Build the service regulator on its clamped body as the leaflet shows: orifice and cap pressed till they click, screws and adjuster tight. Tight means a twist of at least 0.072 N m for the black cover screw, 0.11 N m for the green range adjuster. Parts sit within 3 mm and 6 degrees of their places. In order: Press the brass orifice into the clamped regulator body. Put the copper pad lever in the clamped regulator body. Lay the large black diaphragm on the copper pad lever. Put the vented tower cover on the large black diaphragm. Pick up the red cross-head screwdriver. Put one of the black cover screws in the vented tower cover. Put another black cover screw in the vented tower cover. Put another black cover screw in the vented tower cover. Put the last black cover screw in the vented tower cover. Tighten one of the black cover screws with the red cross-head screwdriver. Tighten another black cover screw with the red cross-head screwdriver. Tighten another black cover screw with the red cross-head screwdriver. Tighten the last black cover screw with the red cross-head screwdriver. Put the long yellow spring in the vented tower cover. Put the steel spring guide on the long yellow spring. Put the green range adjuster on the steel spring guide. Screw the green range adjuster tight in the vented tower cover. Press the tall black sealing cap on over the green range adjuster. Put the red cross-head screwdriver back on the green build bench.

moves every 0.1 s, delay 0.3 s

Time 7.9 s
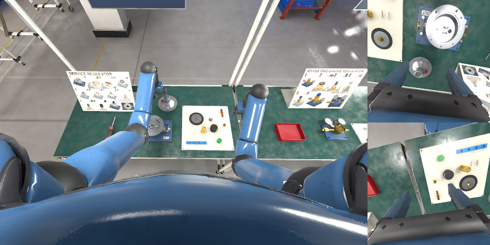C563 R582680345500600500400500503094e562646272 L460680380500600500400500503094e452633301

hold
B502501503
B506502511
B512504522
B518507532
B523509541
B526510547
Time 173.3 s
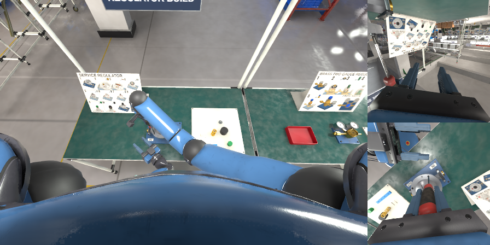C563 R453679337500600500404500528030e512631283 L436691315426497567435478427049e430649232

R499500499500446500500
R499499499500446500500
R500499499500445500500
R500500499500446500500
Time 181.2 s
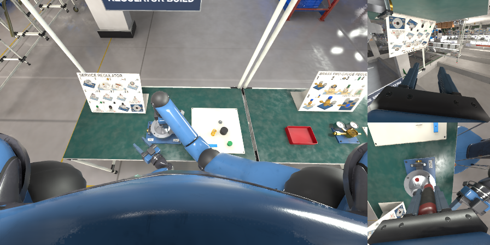C563 R476679336500600501479501402030e526640277 L435691316426497567435478427049e430649232

R501505500500551500500
R501505500500552500500
R501505500499552501500
R501505500499551501500
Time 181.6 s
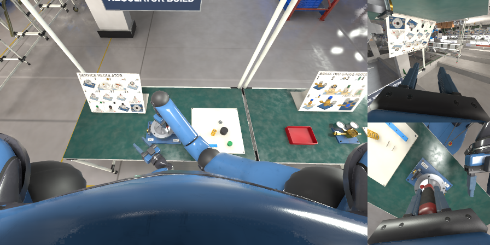C563 R476679336500600501422501437030e526640277 L435691316426497567435478427049e430649232

R501505500500551501500
R501505499500551501500
R500505499500551501500
R500505499500551501500
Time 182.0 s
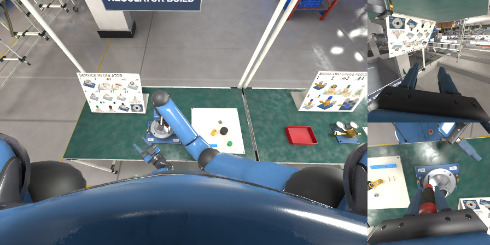C563 R477679336501600500401501510030e526640277 L435691316426497567435478427049e430649232

R500505499500551501500
R500505499500551501500
R500505499500551501500
R500505499500551501500
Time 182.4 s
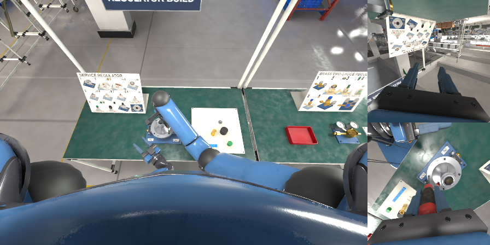C563 R478679336501600500436500577030e526641277 L435691316426497567435478427049e430649232

R499505499501551500500
R499505499501552500500
R499505500501548501500
R500505501500530501500
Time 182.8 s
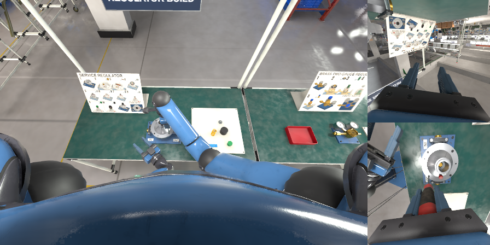C563 R478679335501600500518500598030e527641277 L435691316426497567435478427049e430649232

R500505501
R500505501501502500500
hold
hold
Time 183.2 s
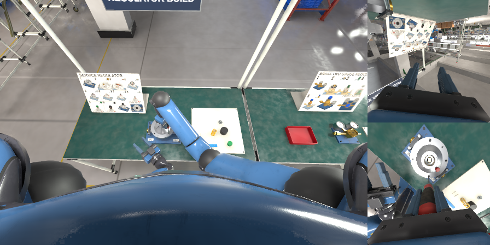C563 R477679335500600499559501581030e527641277 L435691316426497567435478427049e430649232

R500504501501496500500
R500501501501493500500
R500495501501493501500
R500489500500492501500
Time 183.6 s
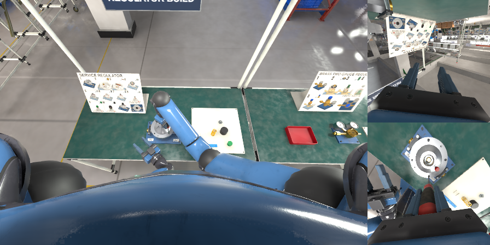C563 R477679335500600499558500582030e527641277 L435691316426497567435478427049e430649232

R500490499500483501500
R500495499501472501500
R500498499501466501500
R501499499501463501500
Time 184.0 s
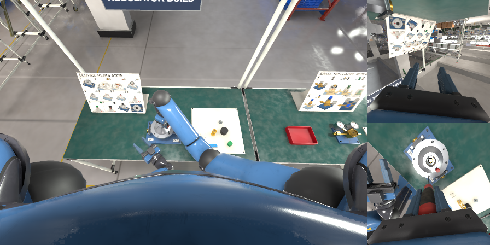C563 R478676335499600500542500591030e527641276 L436691315426497567435478427049e430648232

R501500499501462501500
R501501499502462501500
R501500499502461501500
R501499499502459501500
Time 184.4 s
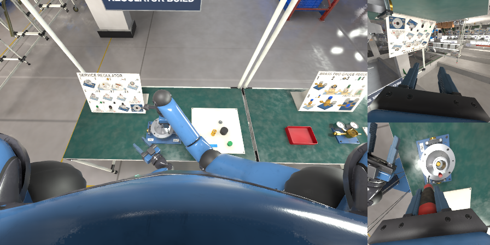C563 R478675334497600501488499599030e528641275 L435691315426497567435478427049e430649232

R501498498502458501500
R502499498502459501500
R502500499502459500500
R502500499503459500500
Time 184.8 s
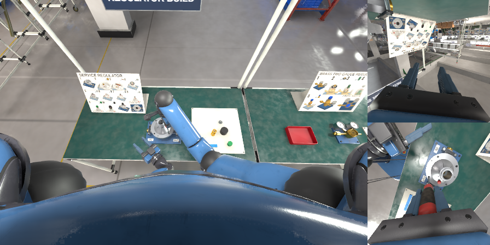C563 R478675334495600502433495574030e529642274 L435691315426497567435478427049e430649232

R502499499503459500500
R501499499503459500500
R501499500503459500500
R501500500503458500500
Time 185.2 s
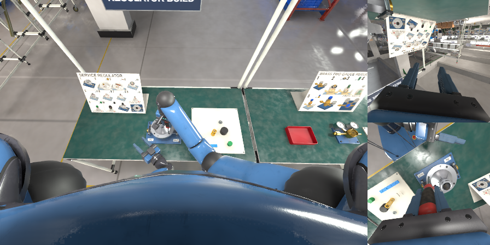C563 R479675333493600502402493519030e530643273 L436691315426497567435478427049e430649232

R501500501503458499500
R501499501503459499500
R500499502503459499500
R500499502503459499500
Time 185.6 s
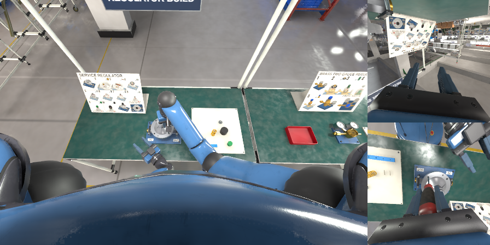C563 R479675334493600502410494457030e531643273 L435691315426497567435478427049e430649232

R500499502503459499500
R500499502503459499500
R500499502503458499500
R500500503502458499500
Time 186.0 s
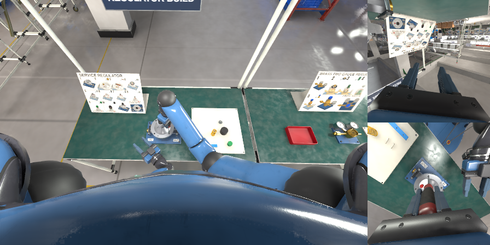C563 R479675335493600502460499408030e530643274 L436691315426497567435478427049e430649232

R500500503502459498500
R499499503503459498500
R499499503502459498500
R499499503502459499500
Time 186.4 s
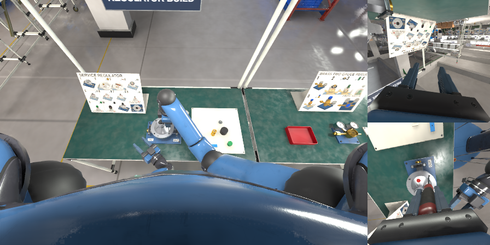C563 R479675336494600501515502401030e529642275 L435691315426497567435478427049e430649232

R500499503502458499500
R500500502501458498500
R500500502501459498500
R500500502501460498500
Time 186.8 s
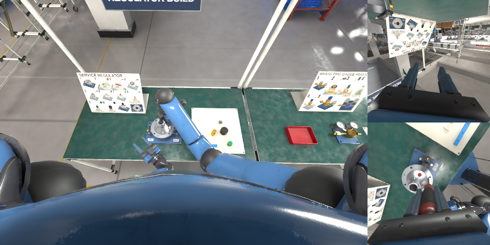C563 R479675337496600501571504430030e528641277 L436691315426497567435478427049e430649232

R500500502501462499500
R500500502500466499500
R501500501500475499500
R501500500500484499500
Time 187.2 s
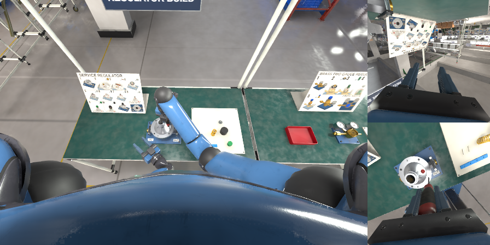C563 R479675338498600500599502483030e527640278 L436691315426497567435478427049e430649232

R500500500500492499500
hold
hold
hold
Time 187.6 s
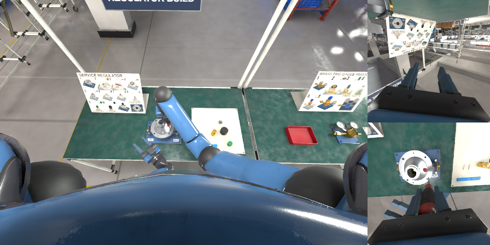C563 R479675339500600500599500511030e527640278 L435691315426497567435478427049e430649232

hold
R497501494
R495502488
R496504490
R497506494
R498507497
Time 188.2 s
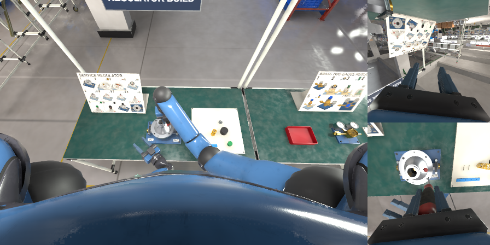C563 R478676336500600500599500511030e526640277 L435691315426497567435478427049e430649232

R500506499
R500505500
R500505500500503500500
R500504499500521500500
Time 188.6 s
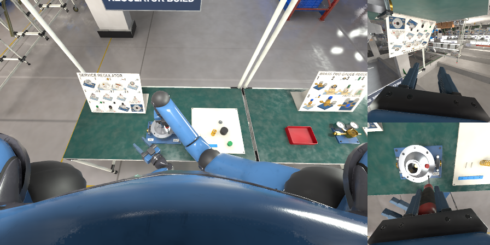C563 R477678335500600500599500511030e527641276 L436691316426497567435478427049e430649232

R500504499500541501500
R499504500500549501500
R499504501499551500500
R499504501499551500500
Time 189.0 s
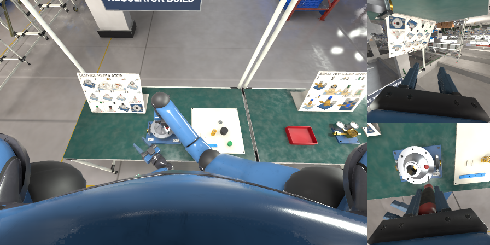C563 R477679335500600501599500488030e527641276 L435691316426497567435478427049e430649232

R499504501499551501500
R499504501500551501500
R499503501500551501500
R500503501500551501500
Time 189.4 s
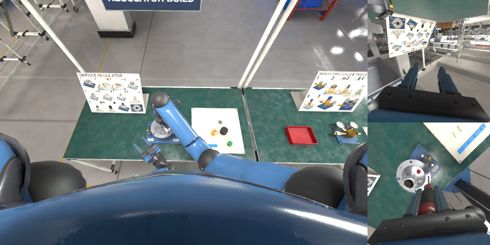C563 R477679335501600500555500417030e526641276 L435691316426497567435478427049e430649232

R500503501500551501500
R499503501500551500500
R500503502500551500500
R500503502500551501500
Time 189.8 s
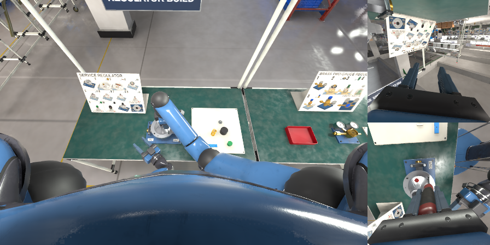C563 R476679336500600500491500400030e526641277 L435691316426497567435478427049e430649232

R501502501500552501500
R501502501501551500500
R501502501500551500500
R501502501500551500500
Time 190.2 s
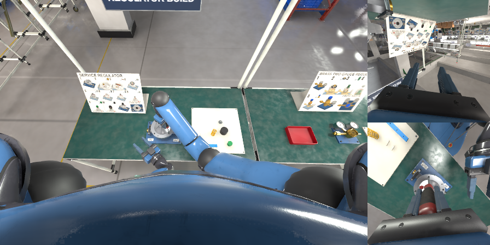C563 R477680336500600499424500436030e526640277 L435691316426497567435478427049e430649232

R501502501501551500500
R501502500501551500500
R501502500501551500500
R501502500500551500500
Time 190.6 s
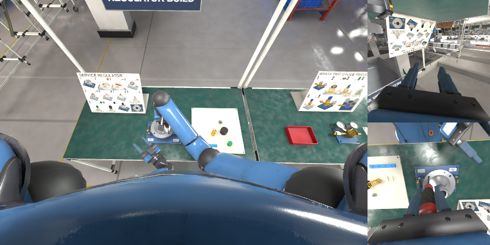C563 R477680336500600499400500508030e527640277 L435691316426497567435478427049e430649232

R502502500500551500500
R501502500500551500500
R501502499500551500500
R501502499500551499500
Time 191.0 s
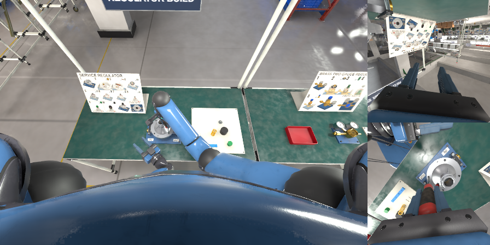C563 R477680336500600500434500575030e527641277 L435691316426497567435478427049e430649232

R501502499500551499500
R501502499500551500500
R500502498500548500500
R500502499500530499500
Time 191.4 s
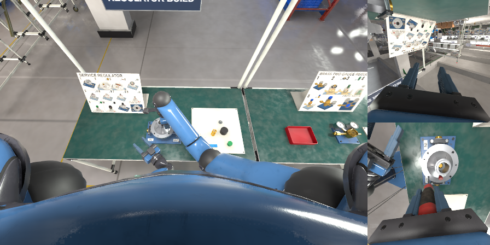C563 R478680336500600500506500600030e527641276 L435691316426497567435478427049e430649232

hold
hold
hold
R501499500
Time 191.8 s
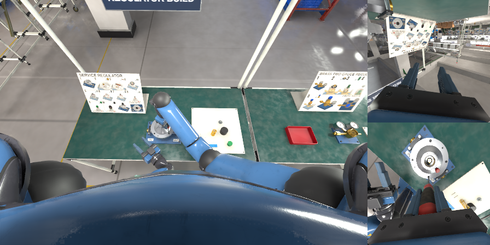C563 R477680335500600500557500582030e527641276 L435691316426497567435478427049e430649232

R501496500500497500500
R501496500500477500500
R500497500500456500500
R500499501500448500500
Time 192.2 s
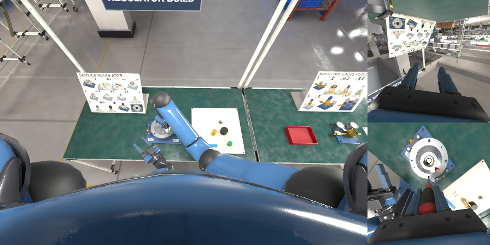C563 R478679335500600500556500583030e527641276 L436691315426497567435478427049e430649232

R500499501500446500500
R500499501500446500500
R499499501500446500500
R499500501500446500500
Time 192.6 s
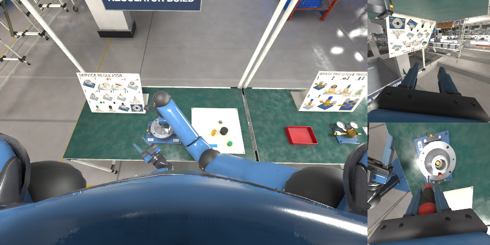C563 R478678335500600500475500597030e527641276 L436691315426497567435478427049e430649232

R499500501500446500500
R499499500500446500500
R499499500500446500500
R499500500500446500500
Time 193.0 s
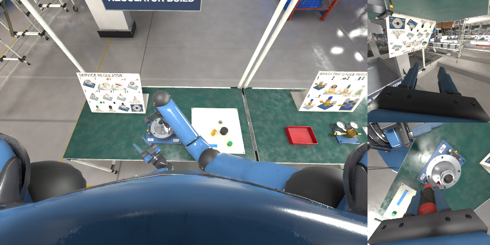C563 R477679336500600500417500556030e527640276 L435691315426497567435478427049e430649232

R499500500500446500500
R499499499500446500500
R499499499500446500500
R499500499500446500500
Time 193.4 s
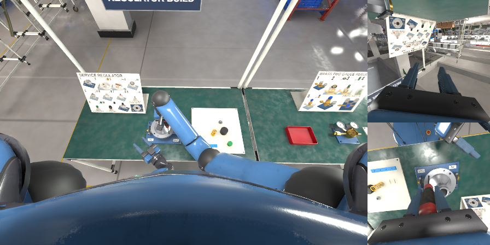C563 R477679336500600500403500476030e527640277 L436691315426497567435478427049e430649232

R499500499500446500500
R499499499500446500500
R500499499500446500500
R500500498500445500500
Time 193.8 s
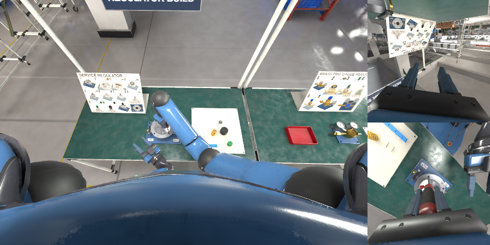C563 R476679336500600500452500412030e526640276 L436691315426497567435478427049e430649232

R501500498500446500500
R501499499501446500500
R501499499501446500500
R501500499500446500500
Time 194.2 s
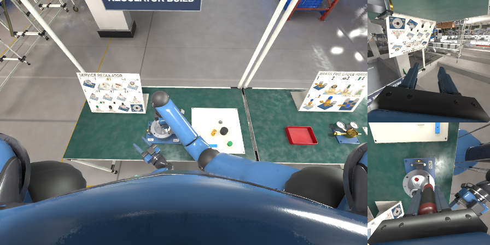C563 R476679335500600500533500406030e526641276 L436691315426497567435478427049e430649232

R501500499500449500500
R501503500500469500500
R500505500500493500500
R500504500500521500500
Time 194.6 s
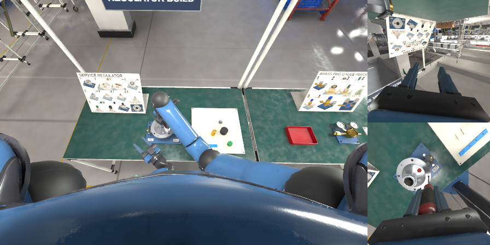C563 R477679335500600500591500459030e527641276 L435691315426497567435478427049e430649232

R499503500500544500500
R499503500500554500500
R499502501500555500500
R499502501500554501500
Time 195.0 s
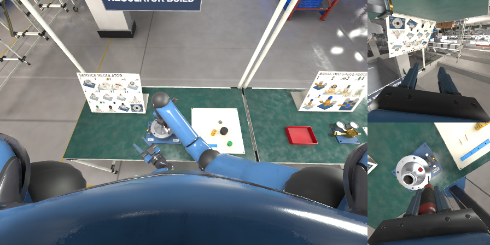C563 R477680335500600500578500438030e527641276 L435691316426497567435478427049e430649232

R500502501500554501500
R500502501500555501500
R500502501500555501500
R500502502500555500500
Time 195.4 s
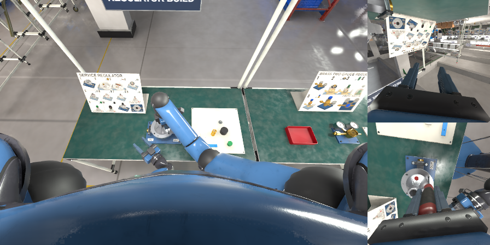C563 R476680335500600500507500400030e526641276 L435691316426497567435478427049e430649232

R500502502500555500500
R500502501500555500500
R501502501500555501500
R501502501500555501500
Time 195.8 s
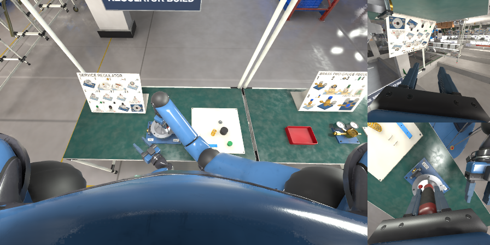C563 R477680336501600500430500428030e526640277 L435691316426497567435478427049e430649232

R501502501501555500500
R501502500501554500500
R501502500501554500500
R501502500500555500500
